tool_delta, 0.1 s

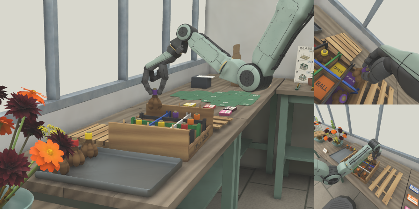R -3 292 1740, 0 100 0, -97 0 25, 15, tips 19 39 149, 31 73 150, 8 73 150, -13 52 68. Base. Camera 467, 0 20 98, 100 -1 0

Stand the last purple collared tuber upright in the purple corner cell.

R501497533500500500485t501511497i499495499m500495498r500500500 B500500500
